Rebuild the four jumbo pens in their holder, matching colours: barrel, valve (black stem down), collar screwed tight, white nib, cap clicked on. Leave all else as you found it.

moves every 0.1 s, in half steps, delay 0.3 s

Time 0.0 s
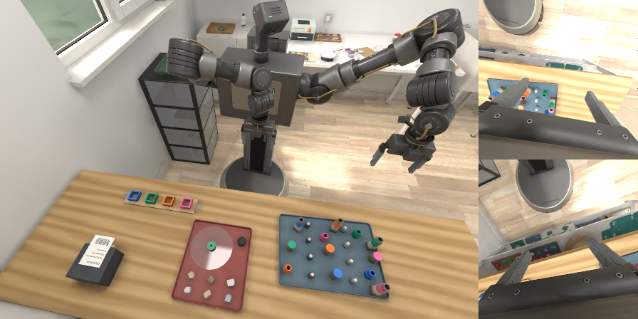C552 R516666405500600500597500474110e457574406 L628648360500600500597500474110e645564420

hold
R500496500 L500496500
R500488500e500488500 L500488500e500488500
R500476500e500476500 L500474500e500476500
R500464502e500464500 L498462502e500462500
R500454502e498456502 L498452502e498456502
R498446500e498450504 L500446500e496452502
R498448500e498452502 L500450500e498454502
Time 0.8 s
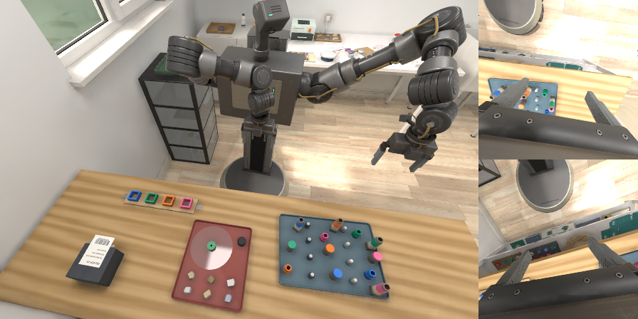C552 R516663405500600500597500474110e457569406 L628644360500600500597500474110e645560420

R500454500e500454500 L500456500e500456500
R500458500e500456498 L500458500e500456500
R500456500e500456500 L500456500e500456500
R500454500e500454500 L500454500e500454500
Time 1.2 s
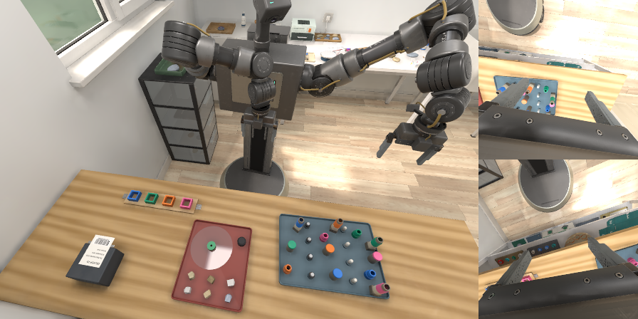C552 R516652405500600500597500474110e457560407 L628634360500600500597500474110e645551420

R500454500e500454500 L498452500e500454500
R500452500e500454500 L500452500e500454500
R500456502e500456500 L500456500e500456500
R500458500e500456500 L500458500e502456500
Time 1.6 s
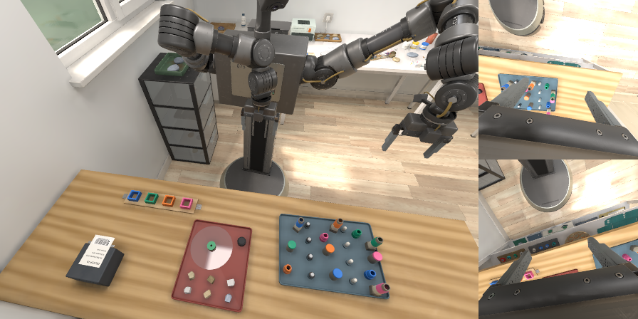C552 R516643405500600500597500474110e457551407 L628625360500600500597500474110e644542420

R498458500e500456498 L500458502e502456500
R500454500e500454498 L500454502e502454500
R500452502e500454500 L500452500e500454500
R500454500e500454500 L498452500e498454500
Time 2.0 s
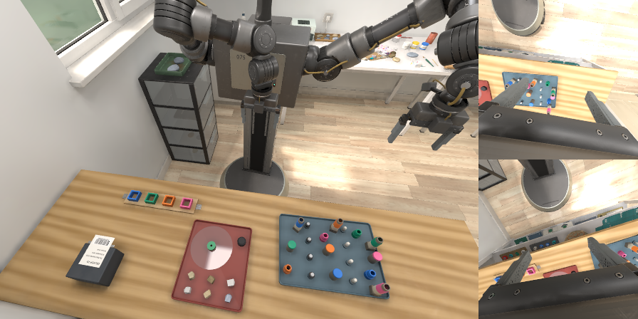C552 R516635405500600500597500474110e457542407 L628616360500600500597500474110e645533420

R498456500e500456500 L498456500e500456500
R498460500e500458498 L498460500e502458498
R500468500e503462494 L500468500e504462496
R500480500e502474496 L500478500e504474498
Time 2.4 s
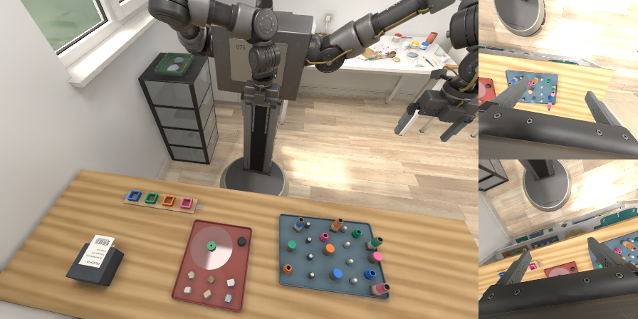C552 R516625405500600500597500474110e457533407 L628607360500600500597500474110e645524420

Re502490498
hold
R500498500
hold
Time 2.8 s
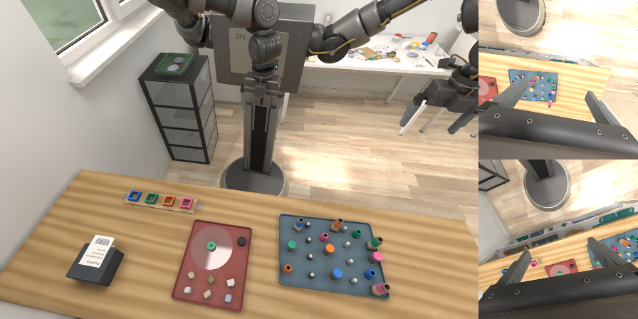C552 R516620405500600500597500474110e458527406 L628602360500600500597500474110e645518420

hold
hold
R492496497500502502500
R470486483497508506500
R430468462495520511500e461464526
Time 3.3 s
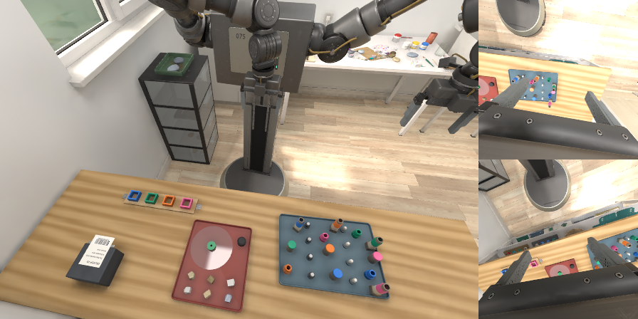C552 R516620405500600500597500474110e457528406 L628602360500600500597500474110e645518420

R385444445492534515500e436440547
R347418443490546519500e418424571
R322396454490554517500e403418594
R311382477492562513500e397420613
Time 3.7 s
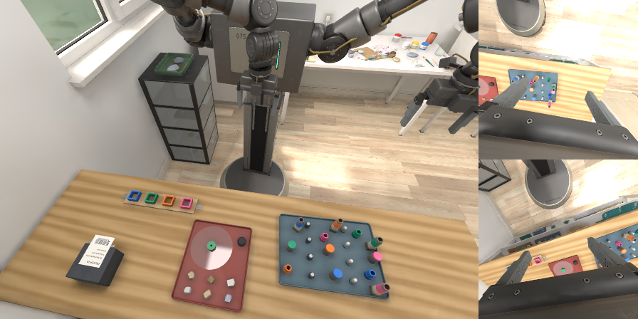C552 R507616400495600498594504465110e451521411 L628602360500600500597500474110e645518420

R316380504493564507500e397430627
R332386527496564502500e403444634
R360402545499556494500e413462627
R390422550499548490500e427476611
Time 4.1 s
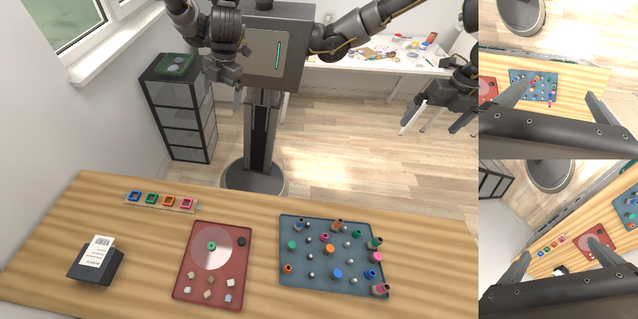C552 R473595393484599497573510432110e430506432 L628601360500600500597500474110e645518420

R418444545499536490500e444488588
R452466533501524492500e466496557
R478484516
hold
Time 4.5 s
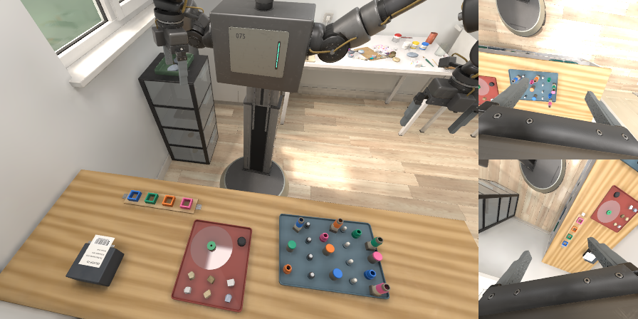C552 R446577402489599500544505410110e415501455 L628601360500600500597500474110e645518420

hold
hold
hold
B500500499
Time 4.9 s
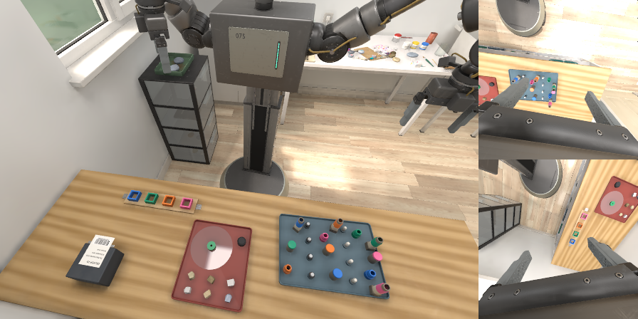C552 R442574405491600502538505407110e413501458 L628601360500600500597500474110e645518420

B500500492
B500500480
B500500466
L496500500 B500500454
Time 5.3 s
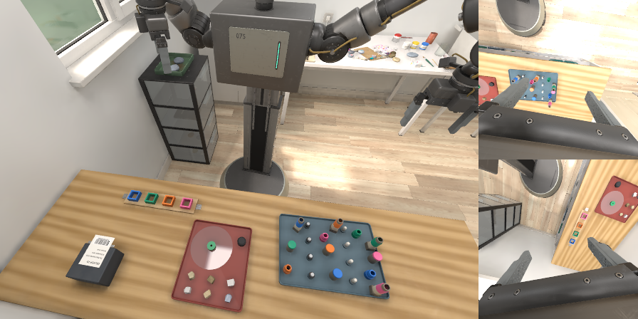C552 R442574405491600502538505407110e413501459 L628601360500600500596500474110e645518419

R496500502 L494498499 B500500443
R496500504 L494498499 B500500434
B500500427
B500500422
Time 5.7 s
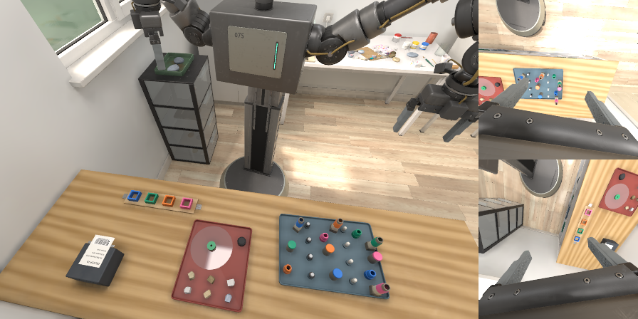C552 R435574413491600503528505404110e411501472 L615602350500600500593500464110e636518405

R500500502 B500500419
R498500502500502500500 B500500418
B500500419
B500500423
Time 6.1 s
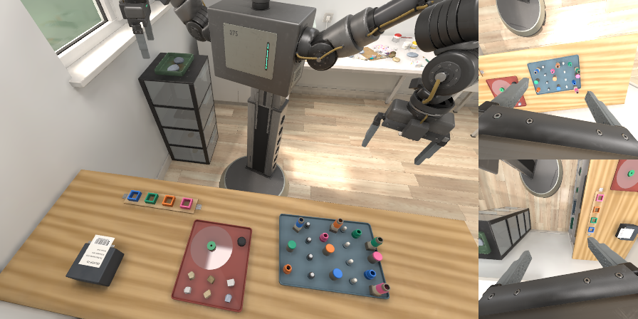C552 R422574434492600504507505400110e411501497 L584602334500600500584500445110e616518382

B500500428
B500500436
R504498498 B500500445
B500500456
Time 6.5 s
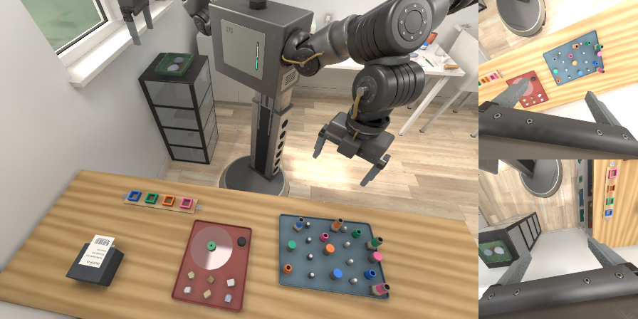C552 R412574458493600506484505401110e417501521 L548601324500600500569500428110e592518364

B500500469
L504500500 B500500481
R500500498500498500500 B503500494
L504500498 B513500504
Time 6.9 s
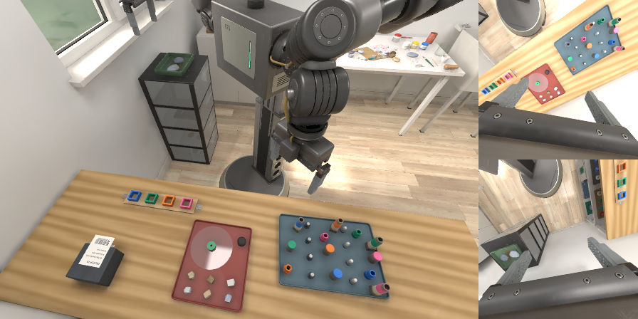C552 R410574475494600507469505405110e423501535 L525601322500600500558500418110e575518356

R500500496 B528500511
L495504493 B543501516
B553501519
B558501520
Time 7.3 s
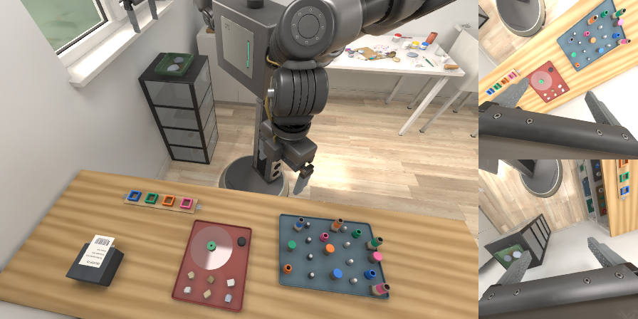C552 R409574475494600507469504405110e418501532 L521601321500600500557500418110e571518353

L494502495 B555501518
B547501516
B534500512
B516500505
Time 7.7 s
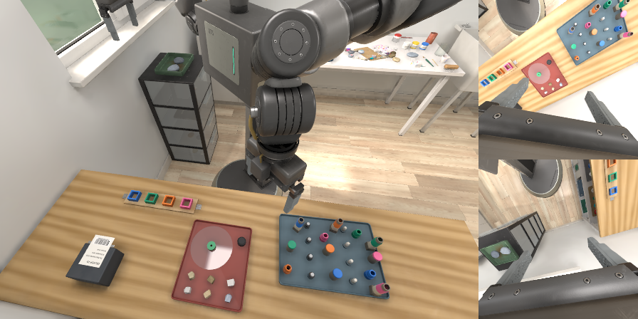C552 R390575455494600507474505404110e398501513 L510602307500600500561500421110e560518343

hold
hold
hold
hold
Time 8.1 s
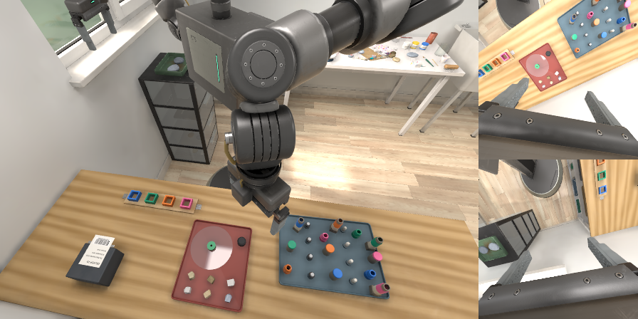C552 R381575444494600507477505403110e390501505 L506602300500600500563500422110e556518339

hold
hold
hold
hold
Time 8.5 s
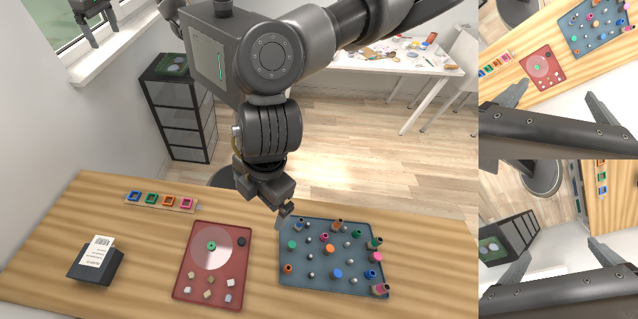C552 R383574446494600506477505403110e390501506 L507601301500600500563500422110e556518339

hold
L504500500
L508502497
L521504492498502500500
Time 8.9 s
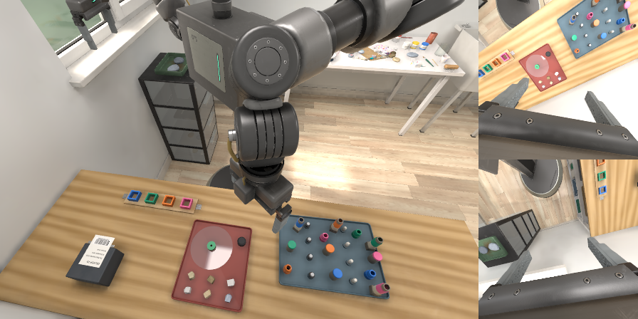C552 R382574445494600507477505403110e390501506 L507601301500600500563500422110e556518339

L537506492494506499500
L553510492494508497500e532506516
L567514493494508497500e540506521
L577520493492510497500e548510523
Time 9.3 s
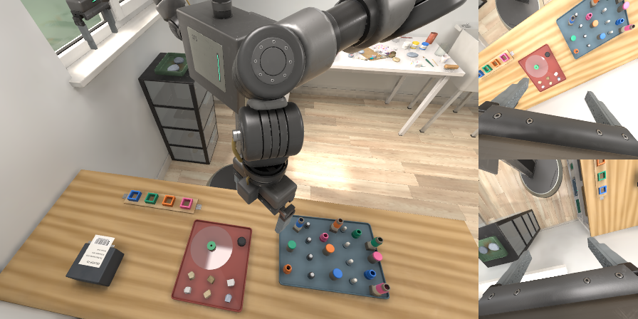C552 R382574445494600507477505403110e390501506 L510602300500600499562499422110e559519340

L583526495492512497500e557520527
L591536500494516495500e561526527
L594544506496518496500
L595552513496520496500
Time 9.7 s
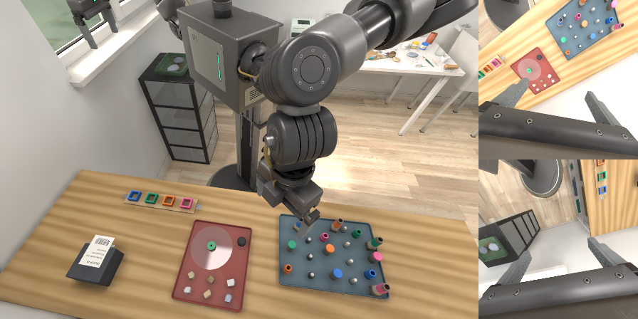C552 R382574445494600506477505403110e390501506 L523605298501600494557495418110e569522344

L592562520499522494500e567548528
L585572530501526494500e566556525
L574580536503530494500e564562523
L564588541502534496500e558566523
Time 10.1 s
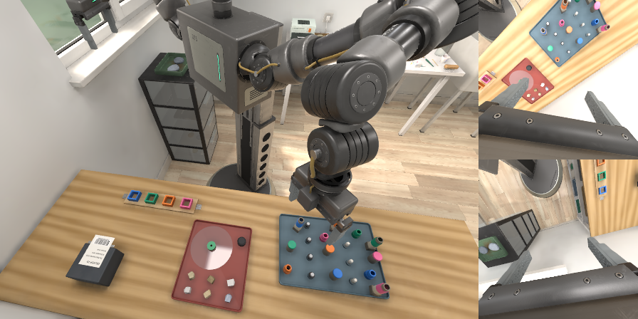C552 R382574445494600507477505403110e390501506 L542615299502600491546491412110e582530350

L551592546504538496500e552572518
L539594551506540497500e547576513
L524592551508542497500e539576508
L512588552508542499500e532576506
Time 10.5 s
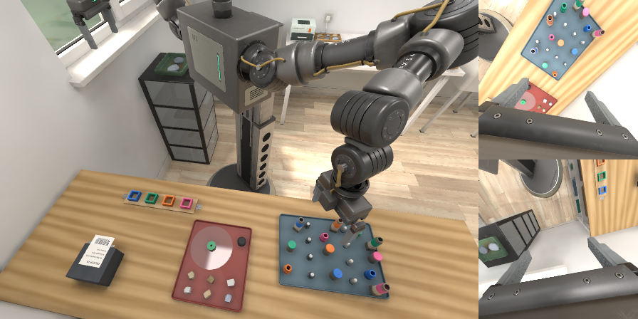C552 R382574445494600506477505403110e390501506 L556631306503600492525491404110e595543354

L500584550506544499500e526574503
L491576547506544501500e520570500
L485570545506544501500e513566495
L481562540506540501500e509560493
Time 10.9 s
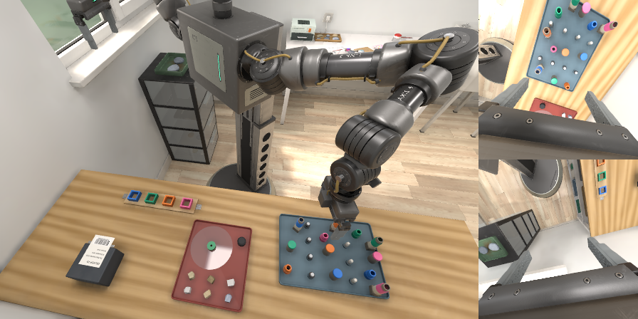C552 R382574445494600507477505403110e390501506 L561650316503600496496496400110e602558356

L480552536504538500500e505552492
L479544530502534502500e503542494
L481536526502530502500e499538494
L484528520502524502500e500532496
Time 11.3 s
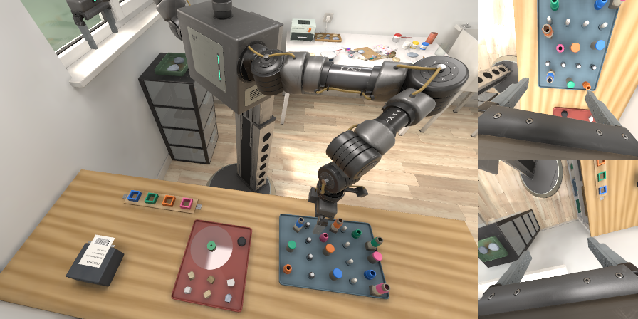C552 R382574445494600506477505403110e390501506 L558663325501600499467499406110e604570355

L488520515502518500500e500526496
L491512511500512500500
L495506506500506500500
hold
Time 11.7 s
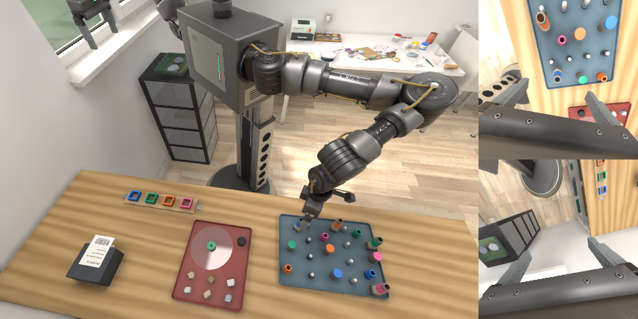C552 R382574445494600507477505403110e390501506 L555670330500600500449500414110e604577354

hold
hold
L500516500500500500460
L498532498500500500460
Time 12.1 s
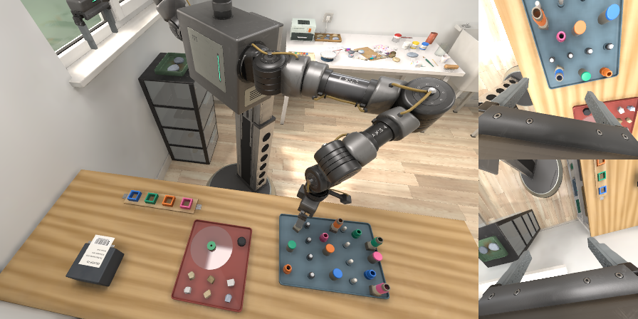C552 R382574445494600507477505403110e390501506 L554671331500600500446500416110e604578353

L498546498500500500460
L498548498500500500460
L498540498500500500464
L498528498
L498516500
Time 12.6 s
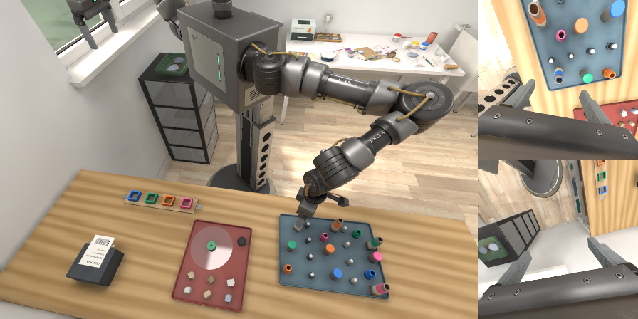C552 R382574445494600507477505403110e390501506 L554678330500600500446500416072e602579350

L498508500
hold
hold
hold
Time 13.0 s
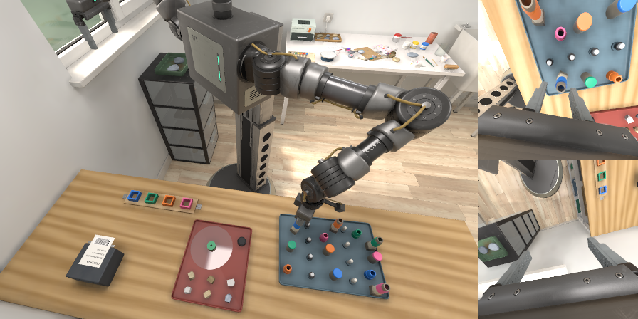C552 R382574445494600507477505403110e390501506 L553684330500600500446500416043e600580348

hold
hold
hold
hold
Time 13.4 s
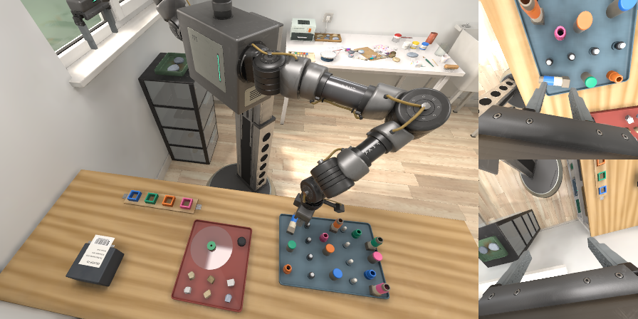C552 R382574445494600507477505403110e390501506 L553684330500600500446500416043e600580348

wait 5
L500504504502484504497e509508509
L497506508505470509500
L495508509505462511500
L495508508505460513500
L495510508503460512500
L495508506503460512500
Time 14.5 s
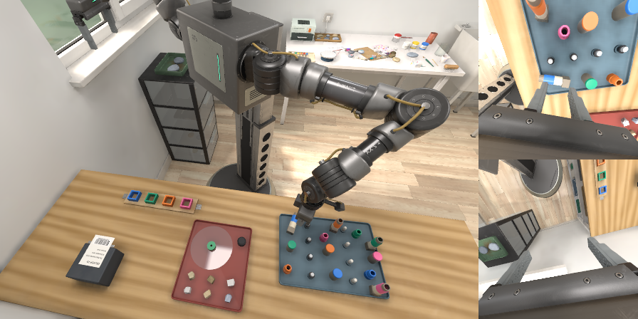C552 R382574445494600507477505403110e390501506 L553685331496600502457500410040e602581350

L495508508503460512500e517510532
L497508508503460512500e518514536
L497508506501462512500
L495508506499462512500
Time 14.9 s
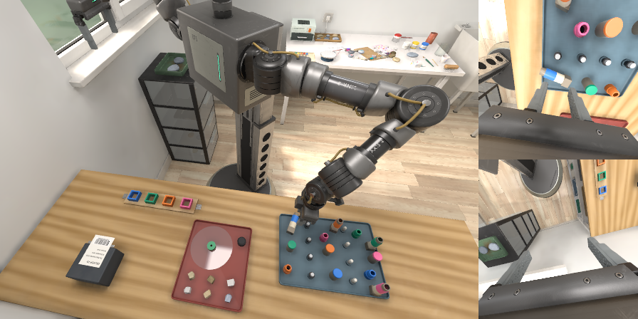C552 R382574445494600507477505403110e390501506 L552686332488599502484500401040e605582355

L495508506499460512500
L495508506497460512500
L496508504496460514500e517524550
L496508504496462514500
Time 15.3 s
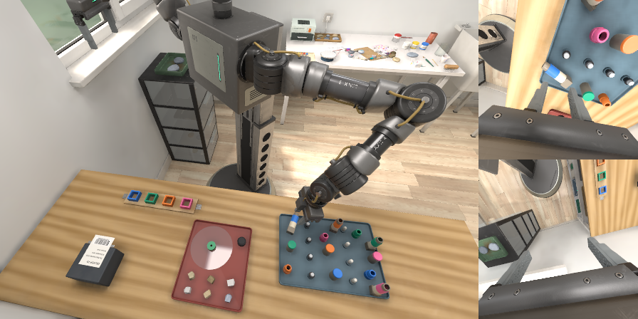C552 R382574445494600507477505403110e390501506 L551688333479598498511500401040e608584362

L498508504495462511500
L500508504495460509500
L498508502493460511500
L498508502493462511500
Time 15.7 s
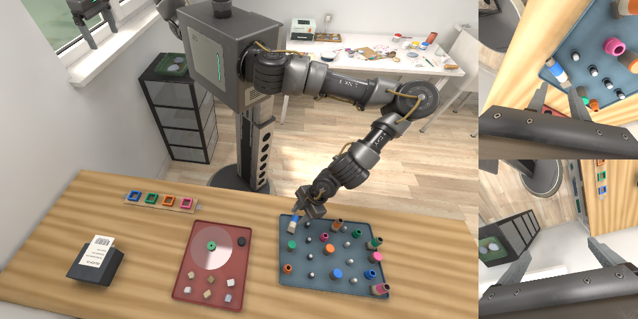C552 R382574445494600507477505403110e390501506 L550690334473596489537500407040e612589372

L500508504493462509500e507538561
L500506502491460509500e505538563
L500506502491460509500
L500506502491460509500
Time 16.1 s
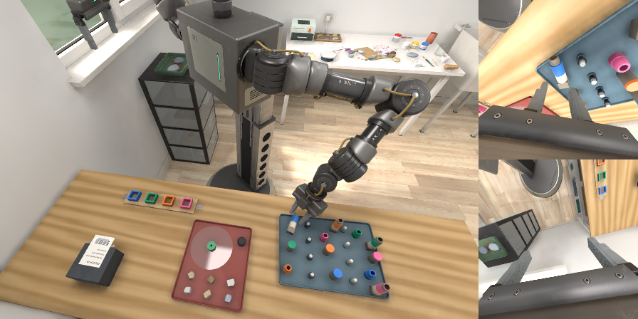C552 R382574445494600507477505403110e390501506 L550692334470593477561500421040e614594383

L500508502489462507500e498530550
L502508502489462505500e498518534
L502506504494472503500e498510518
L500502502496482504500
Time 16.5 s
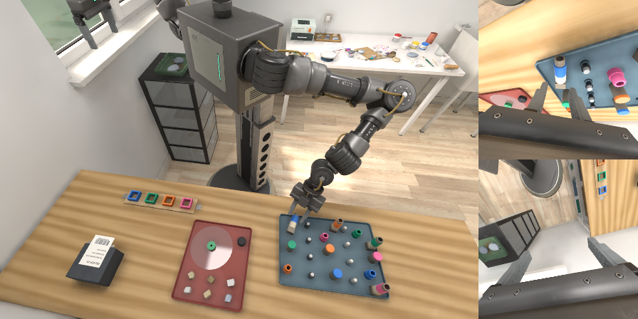C552 R382574445494600507477505403110e390501506 L550693335473589464580500441040e614601394

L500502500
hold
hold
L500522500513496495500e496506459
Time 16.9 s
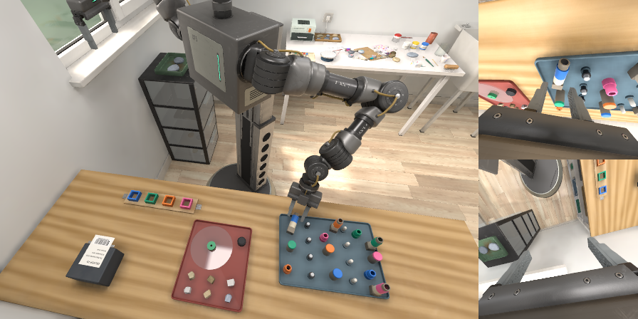C552 R382574445494600507477505403110e390501506 L550694335478587455590500456040e614604398

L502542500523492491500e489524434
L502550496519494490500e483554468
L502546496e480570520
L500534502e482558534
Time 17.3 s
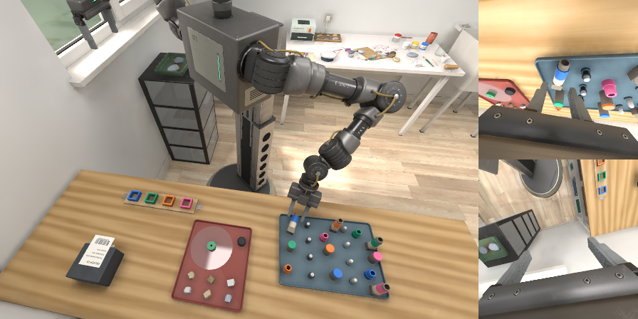C552 R382574446494600506477505403110e390501506 L550697336480589459590501457040e613606392

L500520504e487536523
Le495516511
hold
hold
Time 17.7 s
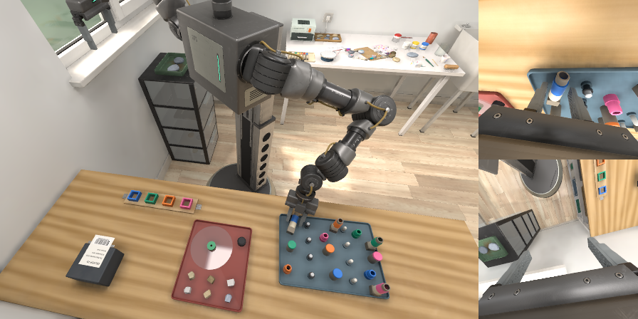C552 R382574445494600507477505403110e390501505 L551705335484592464591500459040e610617396

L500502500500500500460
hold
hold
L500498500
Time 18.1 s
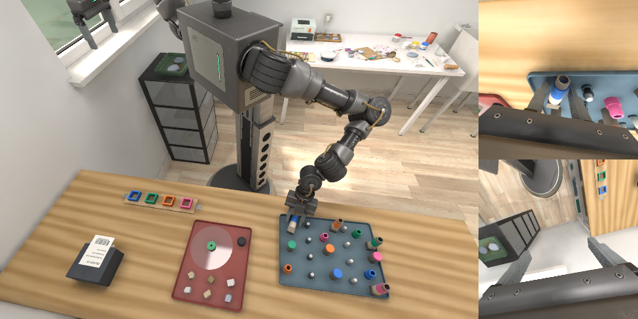C552 R382574445494600507477505403110e390501506 L551706335484592464591500459040e609618397

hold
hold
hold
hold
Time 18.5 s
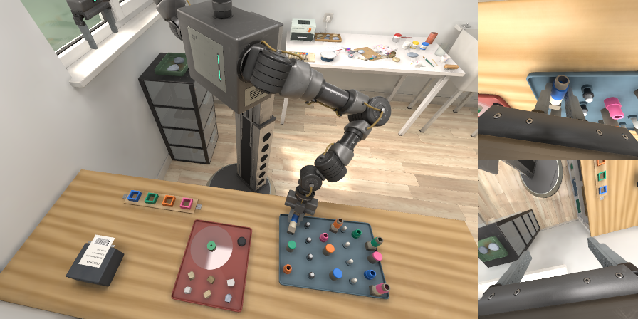C552 R382574445494600506477505403110e390501506 L551706335484592464591500459025e609618397

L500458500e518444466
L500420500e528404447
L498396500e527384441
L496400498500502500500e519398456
